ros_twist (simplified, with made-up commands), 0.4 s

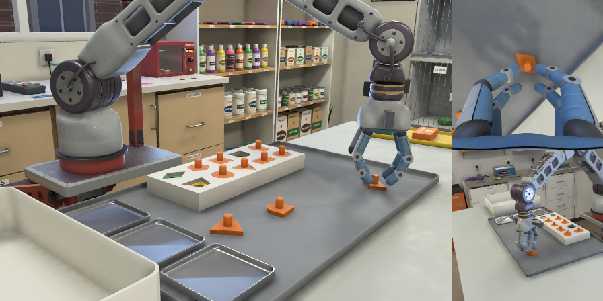R 939 234 40, 0 0 -100, 83 56 0, 22, tips 19 -19 146, 18 19 146, -18 19 146, -18 -19 147. Base. Camera 1270 -583 318, -64 72 -27, 74 67 1

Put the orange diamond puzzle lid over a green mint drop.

twist: {linear: {x: -0.001, y: 0.000, z: -0.012}, angular: {x: 0.00, y: 0.00, z: 0.00}}
gripper: {position: 0.022}
thumb: {thumb_x: 0.000, thumb_y: 0.002, thumb_z: 0.000}
index: {index_x: 0.000, index_y: -0.003, index_z: 0.000}
middle: {middle_x: 0.000, middle_y: 0.000, middle_z: 0.000}
ring: {ring_x: 0.000, ring_y: 0.000, ring_z: 0.000}
cmd_vel: {linear: {x: 0.000, y: 0.000}, angular: {z: 0.000}}
